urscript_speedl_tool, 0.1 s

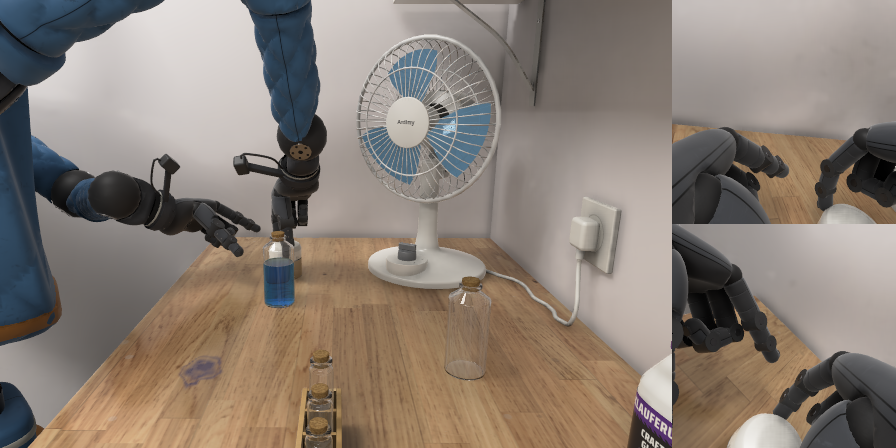R -86 241 820, -1 100 2, -19 -3 98, 38, tips 17 8 124, 26 79 125, 6 45 63, -14 43 56. L -161 237 825, 81 58 -2, -3 1 -100, 68, tips 17 12 122, 29 -102 125, 6 -43 75, -13 -40 67. Camera 1210, 0 24 97, 100 0 0

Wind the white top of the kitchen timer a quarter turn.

speedl(in_tool([0.000, 0.000, 0.000, 0.00, 0.00, 0.00]), a=5) # right
rq_move(195) # right
set_thumb([0.000, 0.000, 0.000]) # right
set_index([0.000, 0.000, 0.000]) # right
set_middle([0.000, 0.000, 0.000]) # right
set_ring([0.000, 0.000, 0.000]) # right
speedl(in_tool([-0.013, 0.000, 0.103, -0.14, 0.04, 0.08]), a=5) # left
rq_move(112) # left
set_thumb([0.000, -0.010, -0.002]) # left
set_index([0.000, 0.000, 0.000]) # left
set_middle([0.000, 0.000, 0.000]) # left
set_ring([0.000, 0.000, 0.000]) # left
